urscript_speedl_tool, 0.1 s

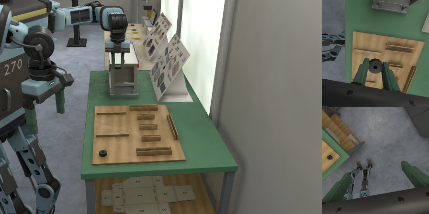R -279 445 781, 0 100 0, -31 0 -95, 110. L -171 538 1465, 0 100 0, 100 0 7, 28. Base. Camera 772, 2 45 89, 100 -5 0

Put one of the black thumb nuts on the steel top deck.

speedl(in_tool([0.000, 0.000, 0.000, 0.00, 0.00, 0.00]), a=5) # right
rq_move(0) # right
speedl(in_tool([0.225, 0.008, -0.021, -0.01, -0.03, -0.70]), a=5) # left
rq_move(214) # left
set_base([0.000, 0.000, 0.00])
